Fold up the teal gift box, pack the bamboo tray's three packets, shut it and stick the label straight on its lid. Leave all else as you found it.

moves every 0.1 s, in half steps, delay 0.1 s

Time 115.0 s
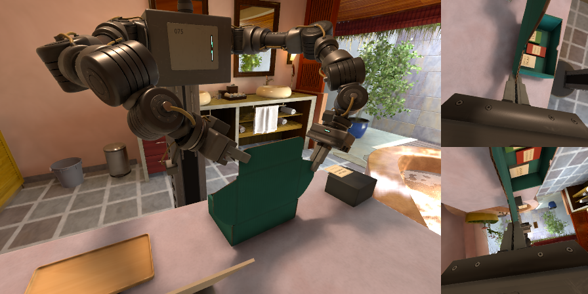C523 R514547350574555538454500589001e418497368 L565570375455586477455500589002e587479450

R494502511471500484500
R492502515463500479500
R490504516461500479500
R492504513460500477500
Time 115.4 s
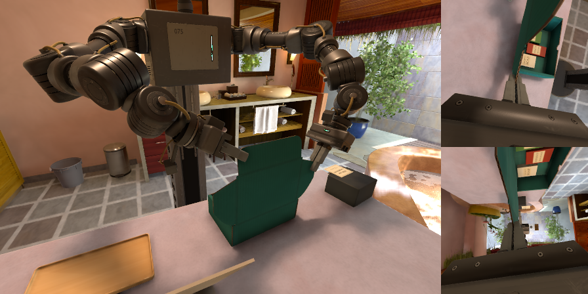C523 R513547351580554528456520587001e409502369 L565570375456587477455501589002e587479450

R494506513460498477500
R494506513460498477500e444530518
R494508513460498477500
R494508513460500477500
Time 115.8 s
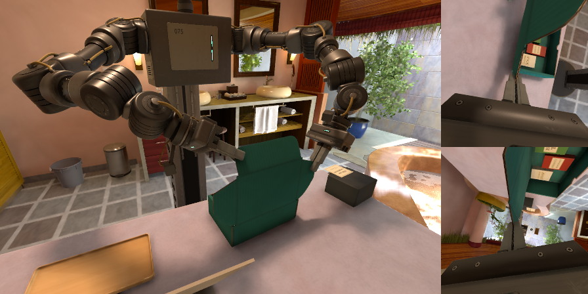C523 R511548354587547513461551577001e394510374 L565570375456587477455501589002e587479450

R494510511461500479500
R494510511461498479500
R495512509461498479500
R495512509458500478500
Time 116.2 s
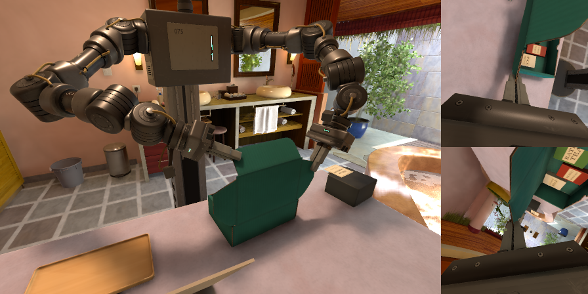C523 R510550356593537502469574560001e387517378 L565570375456587477455501589002e587479450

R495514509458500478500
R495514509461500479500
R497514507461500479500
R497514507461500479500
